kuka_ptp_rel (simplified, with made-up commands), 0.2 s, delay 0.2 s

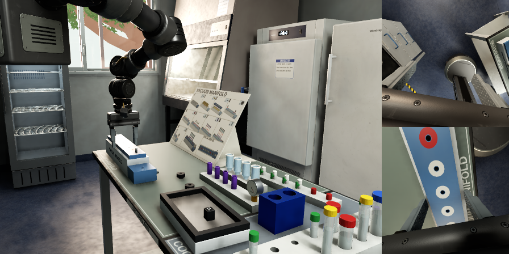R joints 77 13 -110 88 -67 -11 121, 486 -111 76, 0 0 -100, -70 72 0, 72. L joints -34 145 30 103 -60 37 144, 503 384 452, 0 0 -100, 0 -100 0, 110. Torso joints 864. Base. Camera -502 -669 362, 94 28 -20, 29 -96 0

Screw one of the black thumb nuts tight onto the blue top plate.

R: PTP_REL {A1 4.26, A2 3.11, A3 -0.25, A4 7.53, A5 -1.24, A6 1.62, A7 -3.12}
L: PTP_REL {A1 0.01, A2 0.09, A3 0.03, A4 -0.06, A5 -0.03, A6 0.08, A7 0.01}
